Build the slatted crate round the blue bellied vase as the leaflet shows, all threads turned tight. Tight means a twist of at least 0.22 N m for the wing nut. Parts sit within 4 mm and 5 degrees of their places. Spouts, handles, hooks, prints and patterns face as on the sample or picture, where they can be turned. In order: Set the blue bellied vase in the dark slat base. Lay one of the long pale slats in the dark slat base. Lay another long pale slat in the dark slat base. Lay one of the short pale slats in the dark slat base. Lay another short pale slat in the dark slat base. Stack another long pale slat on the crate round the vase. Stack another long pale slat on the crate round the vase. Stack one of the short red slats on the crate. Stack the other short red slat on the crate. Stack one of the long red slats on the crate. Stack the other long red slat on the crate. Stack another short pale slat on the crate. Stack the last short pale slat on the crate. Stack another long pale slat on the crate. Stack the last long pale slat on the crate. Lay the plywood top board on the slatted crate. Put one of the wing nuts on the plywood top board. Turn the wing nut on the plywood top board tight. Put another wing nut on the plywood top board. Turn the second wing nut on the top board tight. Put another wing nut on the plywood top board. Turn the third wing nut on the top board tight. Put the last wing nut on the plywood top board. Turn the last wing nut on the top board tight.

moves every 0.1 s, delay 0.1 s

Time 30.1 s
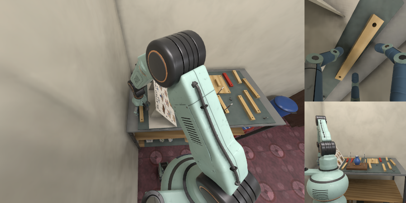C558 R479672345500600500401500489081t500464648i548527647m453527646e512541302

Rt500507499
Rt500508499
Rt500507499
Rt500507499
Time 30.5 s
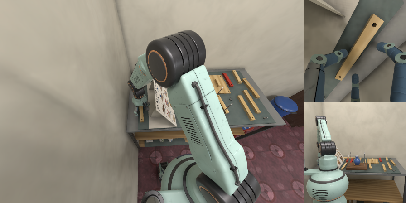C558 R479672345500600500401500489078t500474647i550529647m451529646e512541302

Rt500504500
hold
R500501500
R501508501
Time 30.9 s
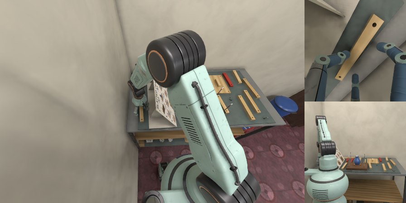C558 R479672345500600500401500489075t500479647i550529647m450529646e512541302

R502515501500499500500
R502517501
R501515501
R500509500
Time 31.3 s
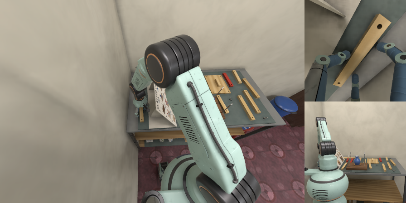C558 R480678345500600500401500488075t500479647i550529647m450529646e511544304

hold
hold
hold
Rt500504501i493496500m507496500
Rt500508498
